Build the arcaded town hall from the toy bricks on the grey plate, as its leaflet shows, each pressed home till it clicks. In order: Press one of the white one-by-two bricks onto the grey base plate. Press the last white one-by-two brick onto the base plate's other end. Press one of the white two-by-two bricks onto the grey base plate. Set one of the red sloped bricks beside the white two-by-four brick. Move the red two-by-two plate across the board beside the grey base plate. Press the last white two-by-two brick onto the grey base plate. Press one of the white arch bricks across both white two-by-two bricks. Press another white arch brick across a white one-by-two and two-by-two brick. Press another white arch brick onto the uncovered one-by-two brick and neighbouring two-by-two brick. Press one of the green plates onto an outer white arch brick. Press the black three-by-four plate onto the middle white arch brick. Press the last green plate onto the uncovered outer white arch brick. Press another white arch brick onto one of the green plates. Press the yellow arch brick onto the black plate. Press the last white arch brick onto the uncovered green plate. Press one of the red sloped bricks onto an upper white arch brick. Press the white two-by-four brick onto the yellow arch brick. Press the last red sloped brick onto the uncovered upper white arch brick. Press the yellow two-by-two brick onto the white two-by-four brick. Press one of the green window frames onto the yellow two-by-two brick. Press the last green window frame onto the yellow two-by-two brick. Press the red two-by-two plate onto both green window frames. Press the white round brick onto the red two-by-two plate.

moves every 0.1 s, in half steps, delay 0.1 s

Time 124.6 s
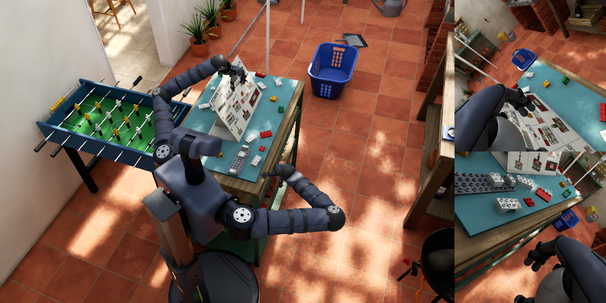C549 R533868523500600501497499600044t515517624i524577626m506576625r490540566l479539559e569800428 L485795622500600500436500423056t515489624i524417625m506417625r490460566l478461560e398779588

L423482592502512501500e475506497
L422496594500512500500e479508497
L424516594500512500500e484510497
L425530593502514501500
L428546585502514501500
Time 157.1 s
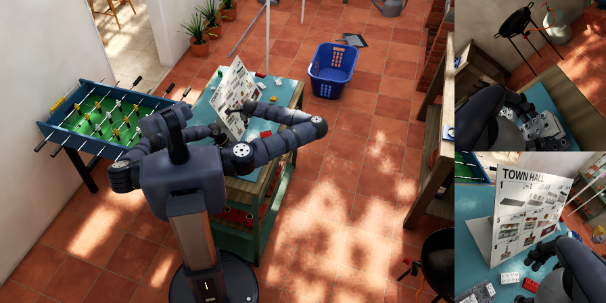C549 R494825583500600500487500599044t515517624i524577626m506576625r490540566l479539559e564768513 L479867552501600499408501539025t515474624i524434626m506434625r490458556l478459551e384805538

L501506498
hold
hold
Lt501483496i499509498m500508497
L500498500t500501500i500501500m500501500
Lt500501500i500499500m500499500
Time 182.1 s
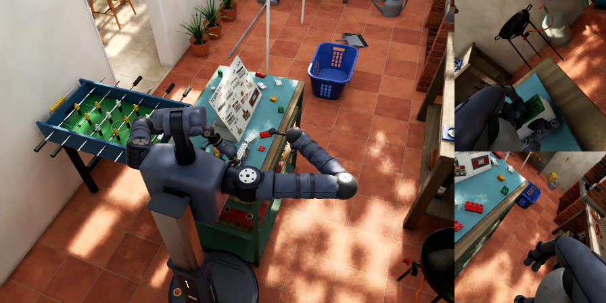C549 R550824537500600500538500593044t515517624i524577626m506576625r490540566l479539559e577768442 L471869555505600499409505541025t516481607i517426604m506457574r490460566l479461560e372803564

Li499497508
hold
L488538503i498496509
L493516501503500512500i498496509
L496492498i498496509e512482512
L498482499e509476513
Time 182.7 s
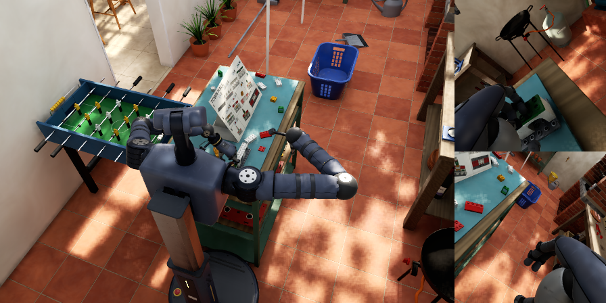C549 R550825537500600500538500593044t515517624i524577626m506576625r490540566l479539559e577768442 L471869555504600499409504541025t516481607i516426607m506457574r490460566l479461560e372803564

L500474500i499495504
L501466498i500498500
L501466498i501502496
L500478500i501503495
Li501502496
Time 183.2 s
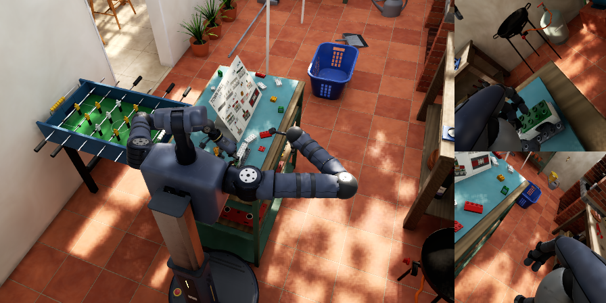C549 R550824537500600500538500593044t515517624i524577626m506576625r490540566l479539559e577768442 L471861554500600500409500541027t516481607i515422612m506457574r490460566l479461560e372798567

L500500500
Li500500499
L498498499t499504501i499496501
L491490509500492500500t499507504i499494504
L479482521500482500500t499506504
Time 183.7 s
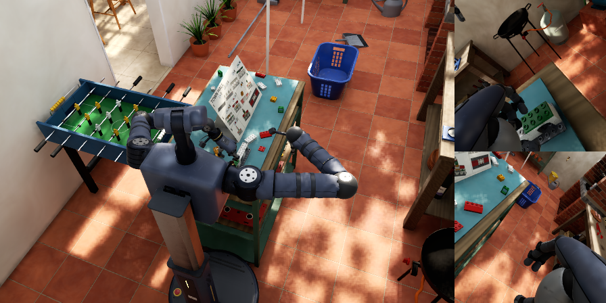C549 R550825538500600500538500593044t515517624i524577626m506576625r490540566l479539559e577768442 L471860554500600500409500541027t516482607i516424608m506457574r490460566l479461560e372797567

L459482540500468500500
L436488560500456500500
L421494573500446500500
L415500581500440500500
L411506584500438500500
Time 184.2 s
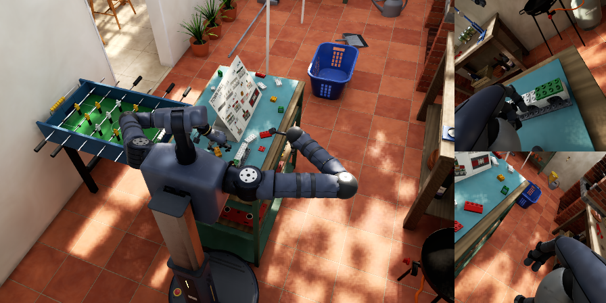C549 R550825538500600500538500593044t515517624i524577626m506576625r490540566l479539559e577768442 L458856568500600500400500508035t515488611i515419612m506457574r490460566l479461560e356793563

L411508584500438500500
L411512584500438500500e447484468
L413514585502438501500
L413518585502438501500
L414524583500438500500
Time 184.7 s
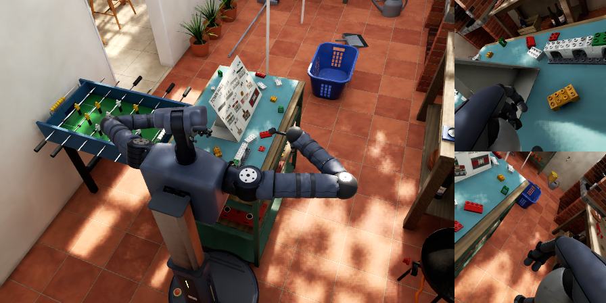C549 R550825538500600500538500593044t515517624i524577626m506576625r490540566l479539559e577768442 L434859591500600500413500451035t515488611i515419612m506457574r490460566l479461560e339790553

L415530581500438500500
L418536578502438501500
L427546569501444503500
L443552555501452503500
L468548534502464501500
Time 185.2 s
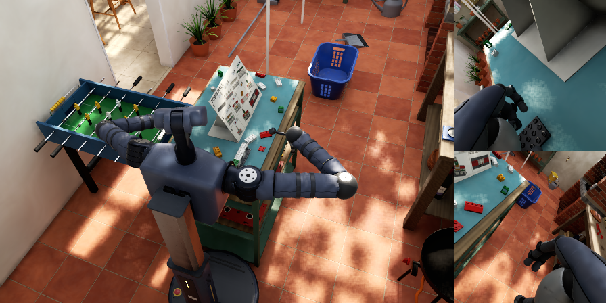C549 R550825538500600500538500593044t515517624i524577626m506576625r490540566l479539559e577768442 L411868613500600500454500411035t515488611i515419612m506457574r490460566l479461560e336793549

L487542514500478500500e517520506
L498524504500490500500
hold
hold
L500500500
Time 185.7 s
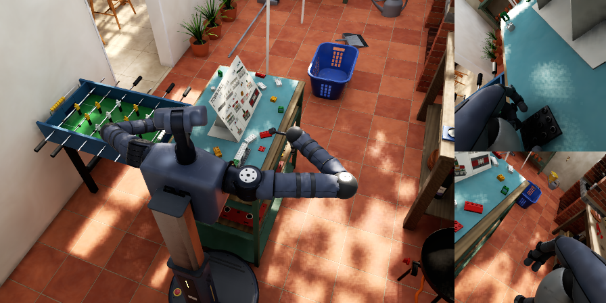C549 R550825538500600500538500593044t515517624i524577626m506576625r490540566l479539559e577768442 L406877618500600500472500404035t515488611i515419612m506457574r490460566l479461560e339797550

L500502500
L504506497500498500500
L507510494
L507516494
L504522497
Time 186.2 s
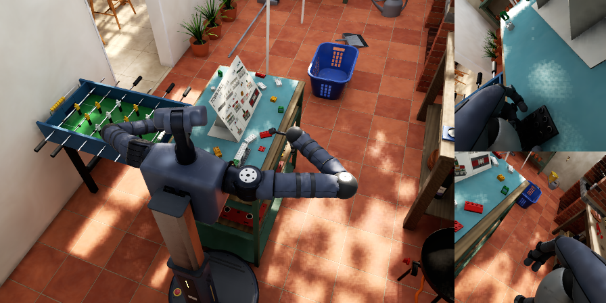C549 R550825538500600500538500593044t515517624i524577626m506576625r490540566l479539559e577768442 L407878617500600500473500404035t515488611i515419612m506457574r490460566l479461560e340798550

L500516500
hold
Lt500500501i500500501
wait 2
Lt501495496i501504496
Li501505496
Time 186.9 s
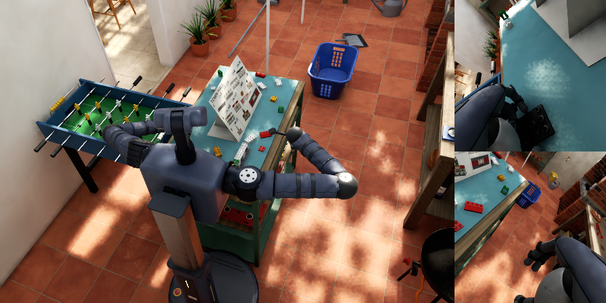C549 R550825537500600500538500593044t515517624i524577626m506576625r490540566l479539559e577768442 L407880617500600500473500404035t515488611i515419612m506457574r490460566l479461560e340799550

L498510499t501495496
Lt500496498i500504499
Lt500498500
Lt500497499i500503499m500500499r500500499l500500499
Lt501495499i501506498m500500497r500500497l500500498
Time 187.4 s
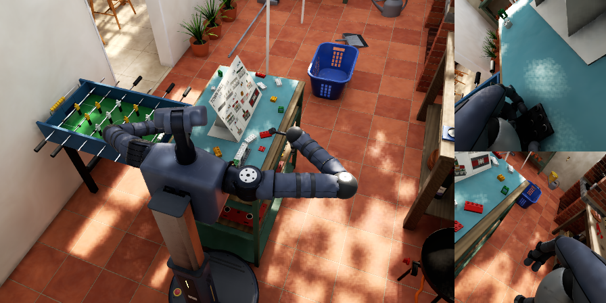C549 R550825538500600500538500593044t515517624i524577626m506576625r490540566l479539559e577768442 L407881617500600500473500404027t516482607i516423608m506457574r490460566l479461560e341800550

Lt501492498i501508497l501500497
Li501508498m500500497r500500497
L500502500i501509498m500500497r500500497l501499497
L500504500m500500497
L500506500m500500497r500500497l500500498
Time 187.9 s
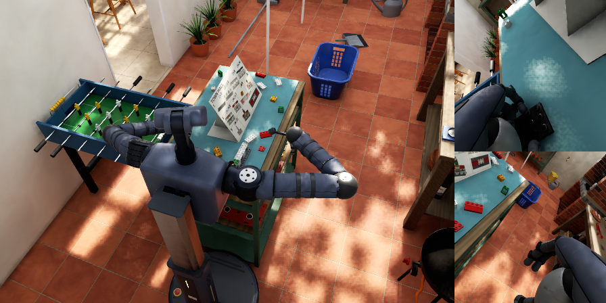C549 R550825538500600500538500593044t515517624i524577626m506576625r490540566l479539559e577768442 L407881617500600500473500404026t516481606i516424607m506457570r491460563l479461556e341800550

Lm500500497r500500497l500500498
hold
Lm500500497r499499497l500499498
L500508500
L500506500
L500500500m500499498r500499498l500499499
L500492500
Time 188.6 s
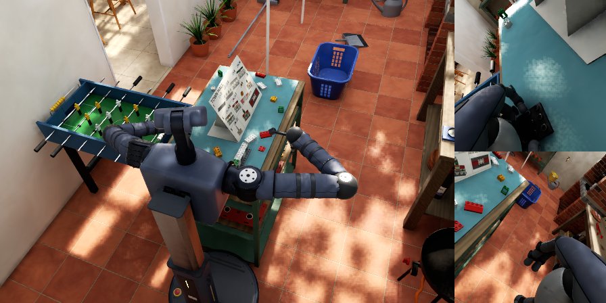C549 R550825537500600500538500593044t515517624i524577626m506576625r490540566l479539559e577768442 L407881617500600500473500404026t516481606i516424607m506457565r490459558l479460552e341800550

L500482500500502500500
L502470496500506500500m500499499r500498499l500499499
L511452481498520499500
L527438462498536499500
L544438439496550498500
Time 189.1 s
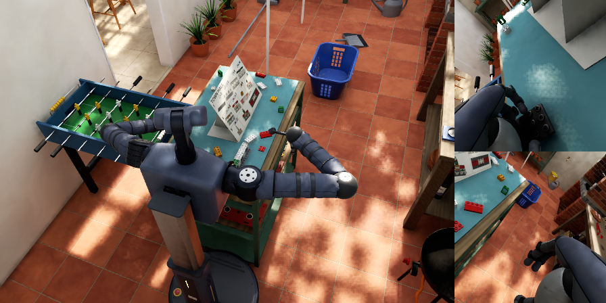C549 R550825538500600500538500593044t515517624i524577626m506576625r490540566l479539559e577768442 L408875615500600499466499406027t517481607i516424607m506455563r490457556l478458551e338796549

L562444421495558497500
L576454414495560497500e498474508
L584464416495560497500
L591472421495560497500
L596478424495560497500
